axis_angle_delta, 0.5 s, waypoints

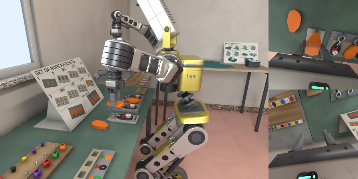R 390 -329 313, 0 0 -100, 9 100 0, 62. L 297 178 90, 0 1 -100, -13 -99 -1, 49. Base. Camera 104 984 425, 12 -94 -31, -99 -12 0

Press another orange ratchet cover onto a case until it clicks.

right position: 0.0 0.0 0.0; rotation: 0.52 0.85 0.07 0.1
left position: -4.5 -11.2 -2.2; rotation: -0.20 0.03 0.98 3.7; gripper: 3.9
base: 0.0 0.0 0.0
